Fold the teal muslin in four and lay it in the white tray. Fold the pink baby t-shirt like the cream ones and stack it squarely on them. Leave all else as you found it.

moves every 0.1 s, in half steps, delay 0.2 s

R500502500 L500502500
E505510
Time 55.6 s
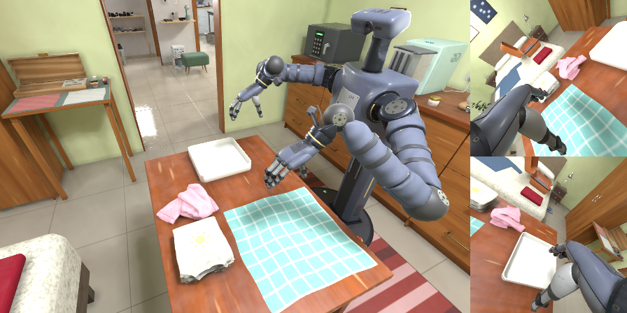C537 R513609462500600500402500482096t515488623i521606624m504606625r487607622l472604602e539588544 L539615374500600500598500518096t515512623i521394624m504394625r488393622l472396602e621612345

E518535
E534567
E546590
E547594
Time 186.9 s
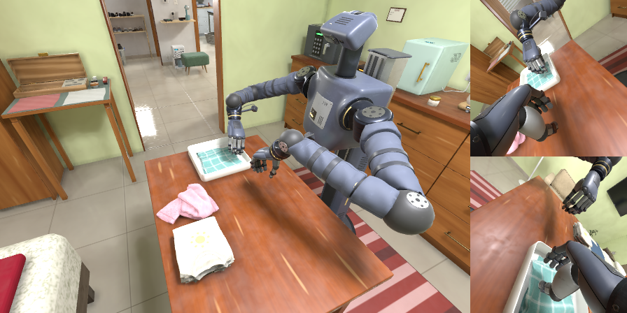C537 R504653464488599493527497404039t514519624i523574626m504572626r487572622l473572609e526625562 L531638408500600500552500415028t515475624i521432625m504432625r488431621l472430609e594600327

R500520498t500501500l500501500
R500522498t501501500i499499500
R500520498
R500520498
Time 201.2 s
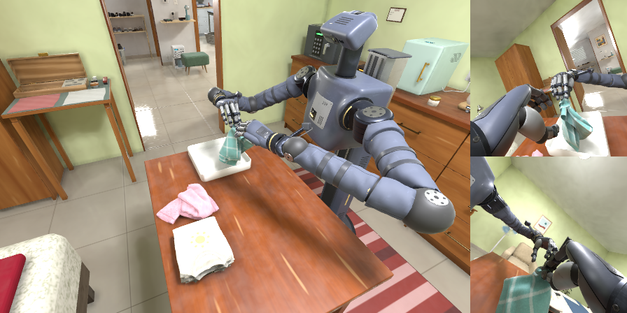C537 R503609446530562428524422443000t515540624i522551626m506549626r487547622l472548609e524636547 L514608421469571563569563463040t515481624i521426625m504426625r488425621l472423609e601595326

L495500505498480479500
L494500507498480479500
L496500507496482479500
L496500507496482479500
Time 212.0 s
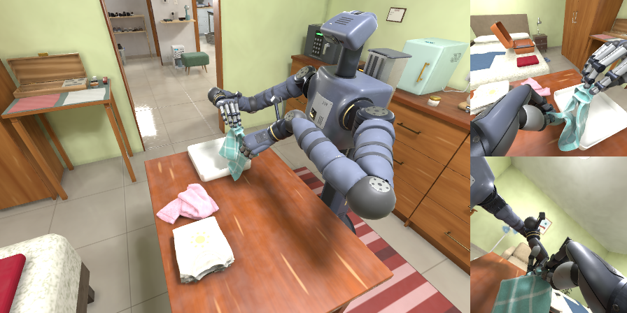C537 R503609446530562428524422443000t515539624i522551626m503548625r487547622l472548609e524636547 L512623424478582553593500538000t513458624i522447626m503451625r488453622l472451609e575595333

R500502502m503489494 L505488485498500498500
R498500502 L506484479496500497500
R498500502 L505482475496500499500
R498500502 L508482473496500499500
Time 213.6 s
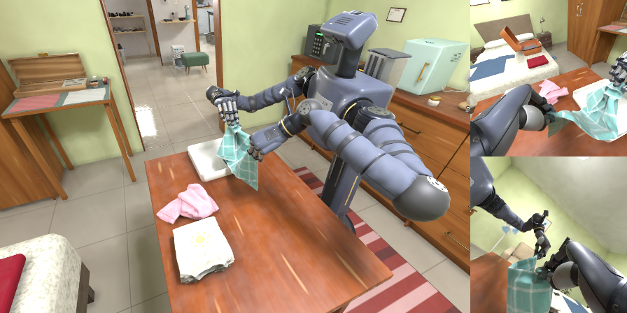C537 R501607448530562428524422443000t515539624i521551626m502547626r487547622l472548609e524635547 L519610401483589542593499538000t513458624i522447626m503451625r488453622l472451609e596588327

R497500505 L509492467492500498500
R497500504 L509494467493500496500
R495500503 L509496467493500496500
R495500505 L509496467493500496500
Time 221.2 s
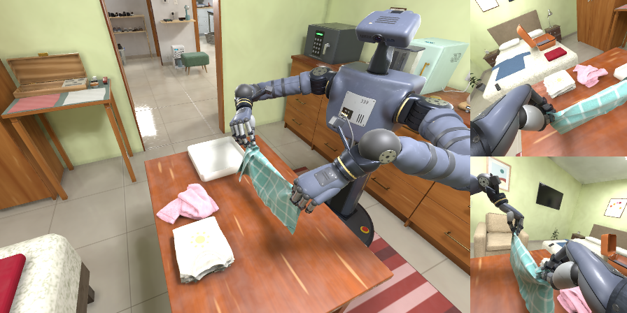C537 R516608411527578444461456419000t515539624i522551626m502547626r487547622l472548609e524612532 L542610350487595530593500538000t513458624i522447626m503451625r488453622l472451609e648590345

hold
R491504499503508492500 L491504496
R483504496503516485500 L482506494498500499500
R479506495504520483500 L477508494
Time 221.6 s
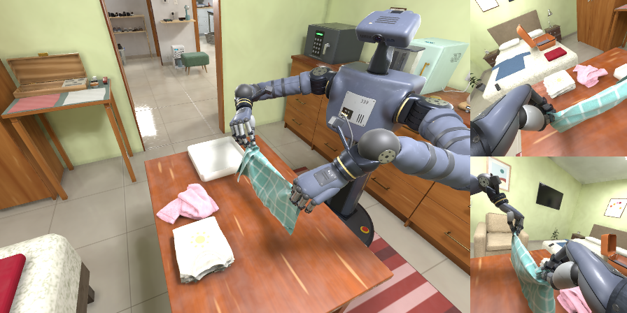C537 R515608411527578444458458420000t515539624i522551626m502547626r487547622l472548609e523612531 L541610349487595530593500538000t513458624i522447626m503451625r488453622l472451609e647590345

R478508497504520483500 L477506494498500499500
R480506498504520483500 L480506493
R481506496504520483500 L479506495497500500500e480488508
R481506496506520485500 L480508493
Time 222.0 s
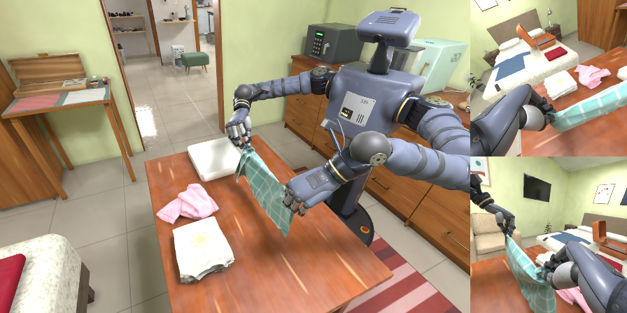C537 R511609410529577443442466426000t515539624i522551626m502547626r487547622l472548609e523611530 L537611348488595529593500538000t513458624i522447626m503451625r488453622l472451609e642590347

R479508495506520485500 L480508493498500499500
R479506495503520485500 L480508493498500499500
R481508496503520485500 L479508495
R481508499500520486500 L479506495497498500500
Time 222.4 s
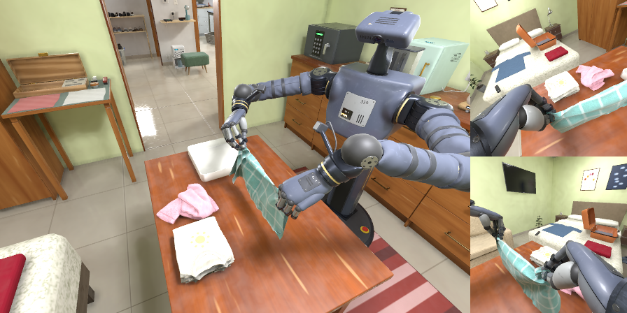C537 R506610409529575441428476434000t515539624i522551626m502547626r487547622l472548609e522611528 L532612346489595528593500538000t513458624i522447626m503451625r488453622l472451609e637589349

R481508499495520487500 L480506493
R482508497493522490500e502502501 L480508493498500499500
R482508497493522490500e501502498 L480508493498500499500
R482508497493522490500e501504498 L482508494497500500500
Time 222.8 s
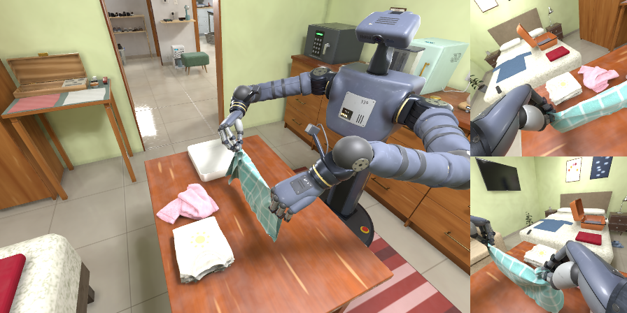C537 R502611408527571435417483447000t515539624i522551626m502547626r487547622l472548609e523612527 L528613345489596527592500538000t513458624i522447626m503451625r488453622l472451609e633589351

R482510497491522489500 L483508493497500500500
R483510496491522489500 L480508493
R482508494491522489500 L480508493498500499500
R481508496494522488500 L482508494497500498500
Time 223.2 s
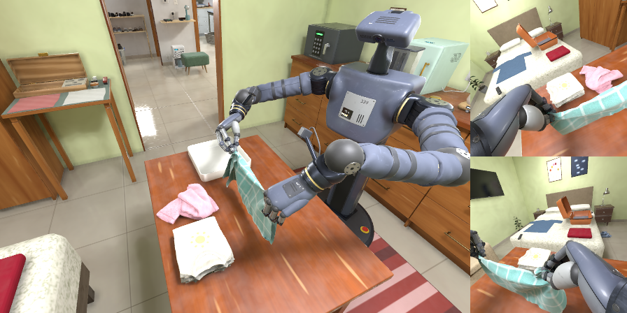C537 R498613407522565427409487462000t514539624i522551626m502547626r487547622l472548609e523615527 L524615343489596526592500538000t513458624i522447626m503451625r488453622l472451609e628589353

R482510497494522488500 L483508493
R483510496491522489500 L482508494497500500500
R483510496491520489500 L483510496497500500500
R484508498494518491500 L486510495
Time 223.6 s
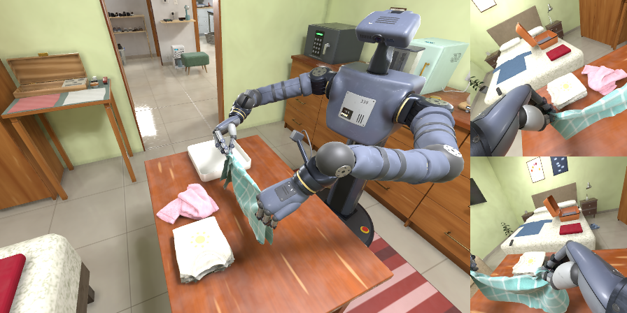C537 R494614406515559420403494477000t514539624i522551626m502547626r487547622l472548609e524618524 L520616342490597524592500538000t513458624i522447626m503451625r488453622l472451609e623588356

R488506499496516492500 L488508496
R492506497496512495500 L491504496
R494506498498508496500 L494504498
R498504499498504499500
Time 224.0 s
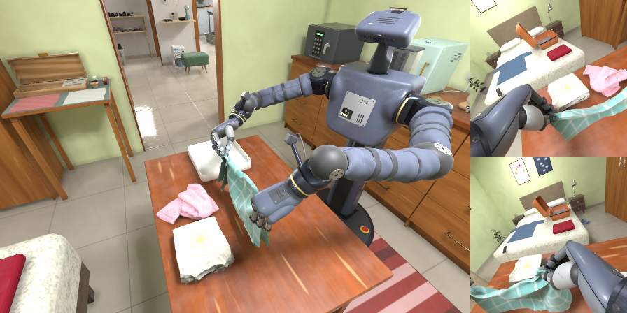C537 R491615405509555417401499489000t514539624i522551626m502547626r487547622l472548609e525621522 L517617341491597523592500538000t513458624i522447626m503451625r488453622l472451609e620588358

R500500500498502499500 L500502500498500499500
hold
hold
hold
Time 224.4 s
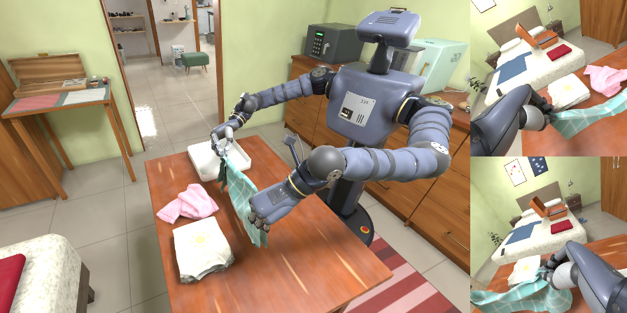C537 R490615405508554416400500491000t514539624i522551626m502547626r487547622l472548609e525621522 L517617341491597523592500538000t513458624i522447626m503451625r488453622l472451609e619588359

hold
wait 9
R496508499 L501506496
R492514501500502500500 L501512491
R490520503 L503518490
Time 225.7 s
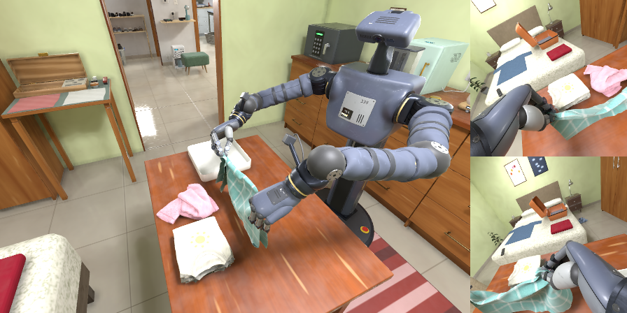C537 R490615405508554416400500491000t514539624i522551626m502547626r487547622l472548609e525621522 L517618340491597523592500538000t513458624i522447626m503451625r488453622l472451609e619588359

R492520504500504500500 L506520492
R504520508 L516520499
R520518509 L524518507500500503500
R532514513e503502520 L531514512
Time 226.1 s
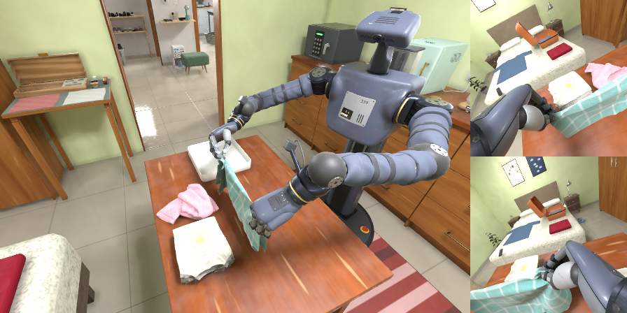C537 R489619406506554416400500493000t514539624i522551626m502547626r487547622l472548609e526623522 L518621339491597523592500538000t513458624i522447626m503451625r488453622l472451609e621591357

R537514514e503500520 L537514514500500500500
R537514514 L536514516
R534516512 L534514514
R531514512 L532514513499500502500
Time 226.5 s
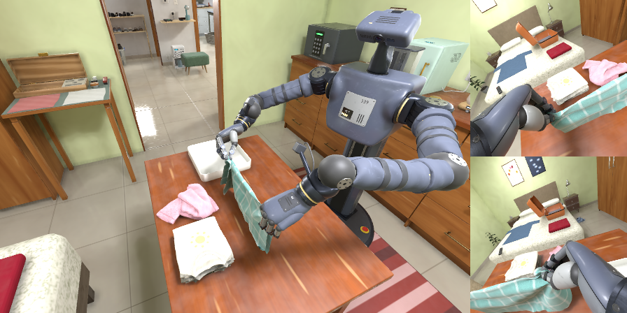C537 R496622409506554416400500493000t514539624i522551626m502547626r487547622l472548609e527625527 L525624342490597523592501538000t513458624i522447626m503451625r488453622l472451609e631593352

R532514513 L532514513497500500500e537496482
R532514513 L531514515497500500500
R532514513 L531512515
R531514512 L531516512499502502500
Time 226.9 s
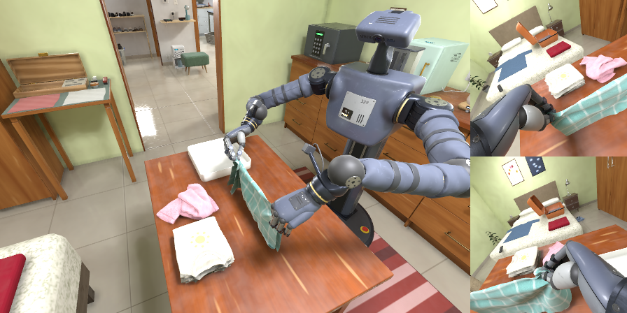C537 R503625411506554416400500493000t514539624i522551626m502547626r487547622l472548609e529628530 L532627344489597521592502539000t513458624i522447626m503451625r488453622l472451609e639594348

R529514511 L532516510497502500500
R529518511 L531516512497500500500
R528518512502498501500e504498512 L528518512498500503500
R528520513503498500500e503498510 L528520513498500503500
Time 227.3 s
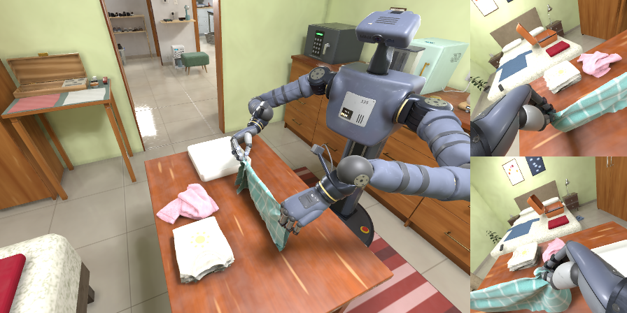C537 R509627414506554416400500493000t514539624i522551626m502547626r487547622l472548609e531630532 L538629347489598519592503538000t513458624i522447626m503451625r488453622l472451609e646596346

R527520510503500500500e504502508 L527522510498500503500
R527526510503500500500e505506506 L527524510497500505500
R525526510504500501500e505506506 L526526511497500505500
R525526510e505506506 L526526511497500505500
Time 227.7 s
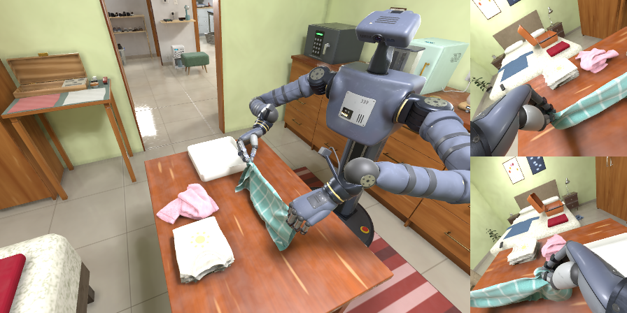C537 R515631416506556417400500492000t514539624i522551626m502547626r487547622l472548609e532631535 L544634349485597517592507538000t513458624i522447626m503451625r488453622l472451609e654598344

R526524509503500500500 L526526511497500505500
R525526510504500501500 L526526511497500505500
R525526510504500501500 L525524510497500505500
R525526510506500499500 L525526510497500505500
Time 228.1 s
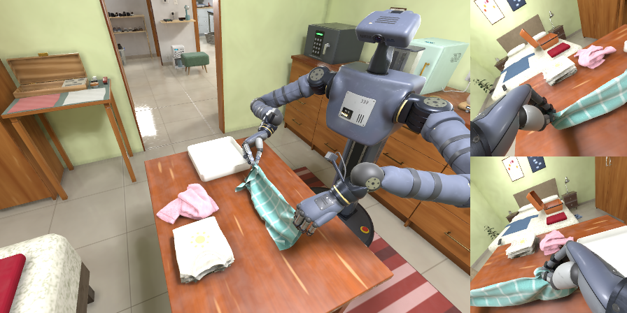C537 R520636419506558419400500493000t514539624i522551626m502547626r487547622l472548609e534633537 L549639352482597514592512538000t513458624i522447626m503451625r488453622l472451609e661601344

R523524509506500499500 L526526511495500507500
R524524507507500500500 L526528511494500505500
R524526507 L525528510494500505500
R525526510506500502500 L525528510495500507500
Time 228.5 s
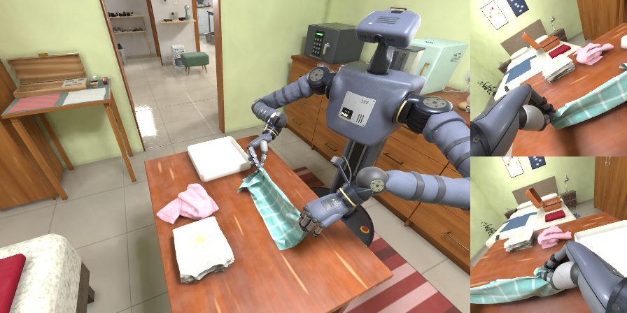C537 R525642421506561421400500493000t514539624i522551626m502547626r487547622l472548609e535635537 L555644354478597510591517538000t513458624i522447626m503451624r488453622l472451609e668603344

R525526510507500500500 L525526510495500507500
R523524509507500500500 L525526510494500505500
R524524507506500499500e500502500 L525526510494500505500
R525524510506500499500 L526528511494500505500
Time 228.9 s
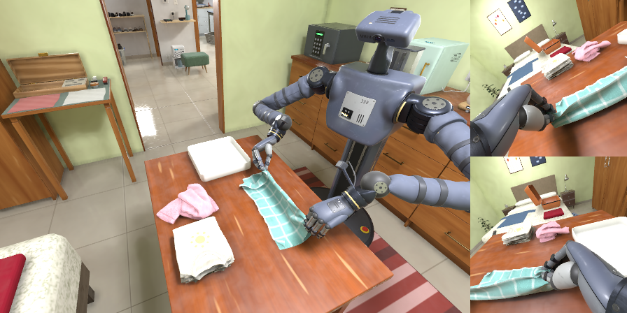C537 R531647423505565424400500493000t514539624i522551626m502547626r487547622l472548609e537638538 L560649356473596506590523537000t513458624i522447626m503452624r488453622l472451609e674606344

R525522510504500501500 L526526511494498505500
R525524510506500502500 L525526513495498507500
R526524509507500500500 L525526510495498507500
R526522509506500499500 L525526510494500505500
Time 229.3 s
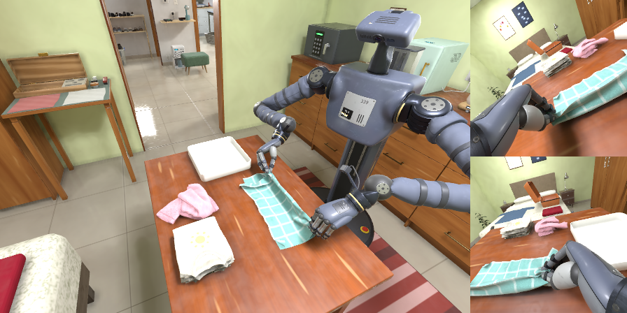C537 R536651425505568427400500493000t514539624i522551626m502547626r487547622l472548609e538639538 L565654358469595502589528537000t513458624i522447626m503452624r488453622l472451609e680609345

R525520510506500499500 L526524511494500505500
R526518511504500501500 L529522511493498507500
R526516511504500501500 L528522512494498508500
R525512510506500499500 L526518511495500507500
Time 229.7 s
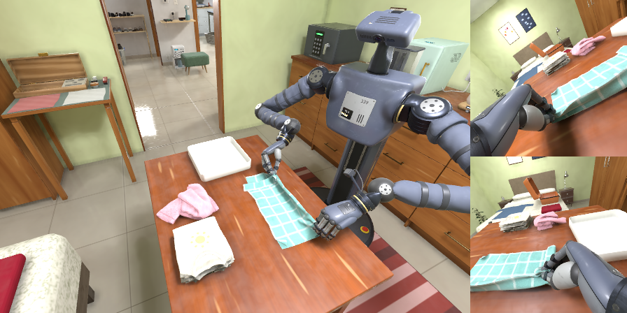C537 R541655427505571429400500493000t515539624i522551626m502547626r487547622l472548609e540642538 L570659361465594497587534536000t513458624i522447626m503452624r488453622l472451609e685611347

R521508508506500499500e497500490 L523514509497500505500
R517506507504500501500e496498492 L518510506498500503500
R512504504 L512508504
hold
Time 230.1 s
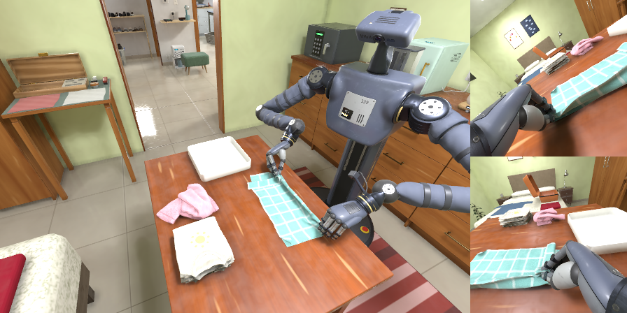C537 R546657429505573432400500493000t515539624i522551626m502547626r487547622l472548609e541643537 L575661362461592495585538535000t513458624i522447626m503452624r488453622l472451609e690612348

L502504501
hold
hold
R503502502 L504504501
R507502505502498501500 L508504503
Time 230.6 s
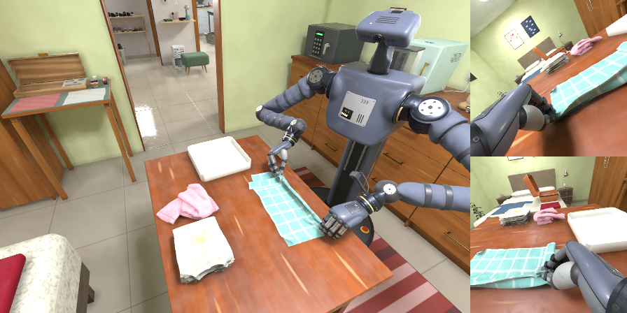C537 R547657429505573432400500493000t515539624i522551626m502547626r487547622l472548609e541644537 L576662363461592495585538535000t513458624i522447626m503452624r488453622l472451609e691612349

R513504506503496500500 L512504504
R516504509503496500500 L514504505501500498500
R519504508503496500500 L517504507
R520504509503496500500 L520504507501500498500
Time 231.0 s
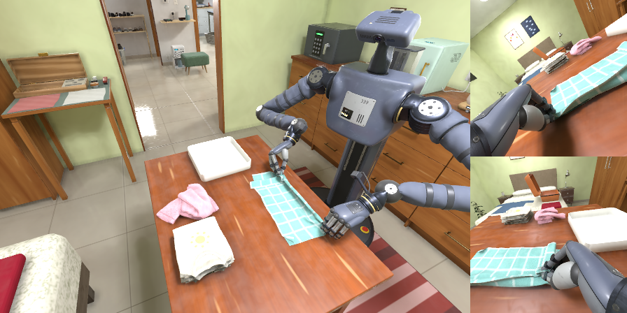C537 R549657430506574433400500491000t515539624i522551626m502547626r487547622l472548609e542644537 L578662364461592495586538535000t513458624i522447626m503452624r488453622l472451609e693611349

R522506511504496501500 L520504507501500498500
R522506511504496501500 L518504506502500497500
R519504508503496500500 L517504507
R514502508 L515504503500500497500
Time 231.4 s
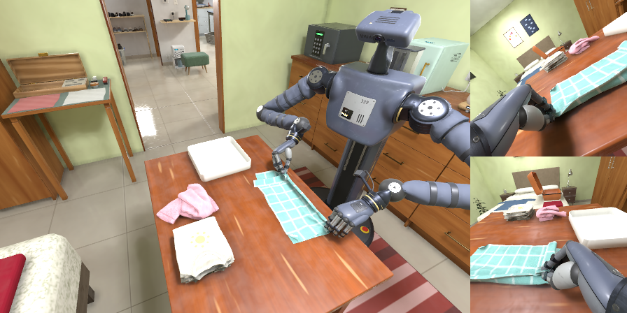C537 R554658433508576435401500488000t515539624i522551626m502547626r487547622l472548609e543644538 L582662365463593496586536536000t513458624i522447626m503452624r488453622l472451609e696610350

R511504505502498501500 L510504503
R509504504 L508504503
hold
hold
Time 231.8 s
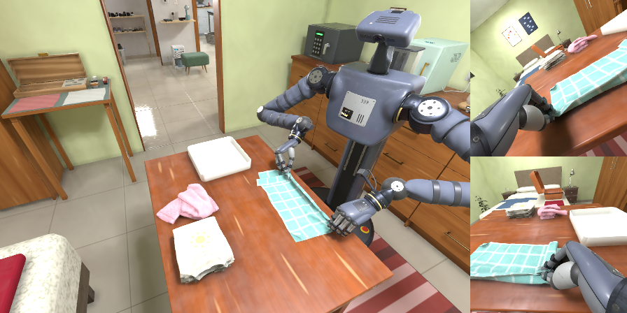C537 R556658434509576436401500486000t515539624i522551626m502547626r487547622l472548609e543645538 L584663366464593496587535536000t513458624i522447626m503452624r488453622l472451609e697609350

hold
Rt505532484i497481491m503492495r500503500l500503500 Lt506468484i497520491m501506497r500498500l500498500
R500502503501498498500t502513493i499497497m501504498r500508500l498512501 L503502500t503488494i498505497m501494500r500493500l498491501
R502502504t500490500i499514500m501519500r499524502l499519501 L503502500501500498500t502512499i499487499m501486500r499480502l499479501
R502502504t500481501i500520500m500522500r499522500l500519500e492492497 Lt501522500i499482499m500481500r500478501l500478500
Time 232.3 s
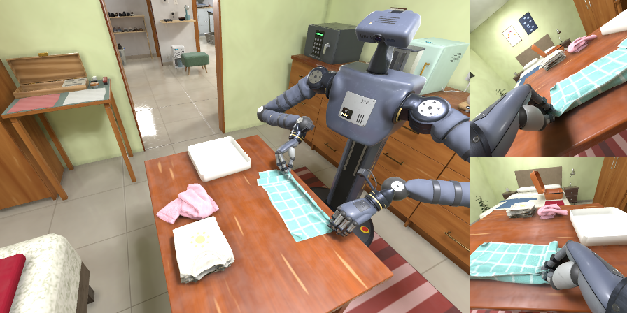C537 R557658434509577436401500486000t515540624i522552626m504550626r487549622l471552609e543645538 L585663366464593496587535536000t513457624i522446627m504450625r488451622l472448610e698609350

Rt500478501i499520499m501520500r501516500 L502502501t502525501i500481499m500485500r500485500l501487499
R502502501t500487500i499511499m500510499r501507499l501508499 Lt500514501i500489500m500488501r501492498l502493499
Rt500496500i499503500m500503500l501505499 L502502501i500497500m500494501r500496499
Lt500499500
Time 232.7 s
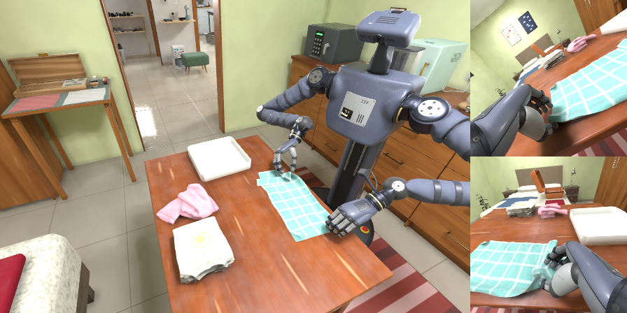C537 R557658435510577437401500485037t515521624i521573625m504573625r487572622l471571610e543644539 L585663366464593497587534536036t515480624i521427625m504430625r488430622l472428610e698608350

Rt500501500
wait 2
R497504505502500501500 L506502499500500497500
R496504509 L510502497
L512502494501500496500
